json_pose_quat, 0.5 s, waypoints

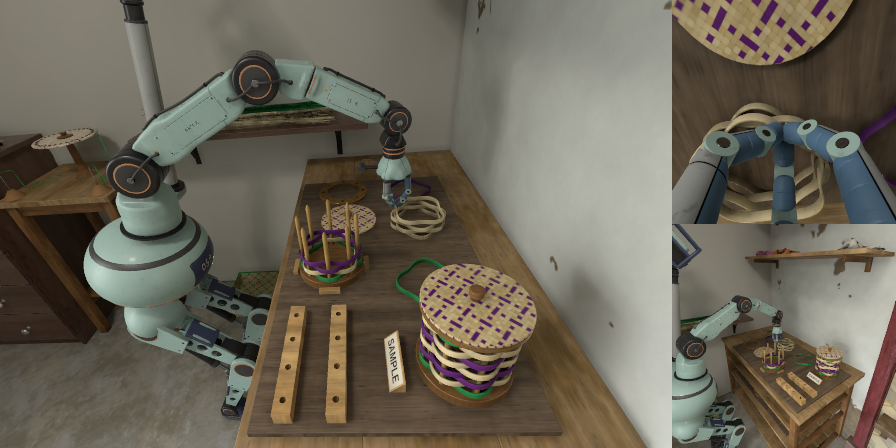R 608 109 76, 1 0 -100, 60 80 1, 0, tips 0 -7 146, 6 3 145, -9 5 147. Base. Camera 509 -745 591, -8 82 -56, 100 3 -9
{"arm": {"position": [0.608, 0.109, 0.076], "rotation": [0.002, 0.313, 0.950, 0.003], "gripper": 0.000, "thumb": [0.000, -0.007, 0.146], "index": [0.006, 0.003, 0.145], "middle": [-0.009, 0.005, 0.147]}, "base": [0.000, 0.000, 0.000]}

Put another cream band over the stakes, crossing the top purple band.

{"arm": {"position": [0.490, 0.002, 0.199], "rotation": [0.012, 0.138, 0.990, 0.014], "thumb": [0.000, 0.004, 0.140], "index": [-0.007, -0.005, 0.136], "middle": [0.008, -0.005, 0.136]}}
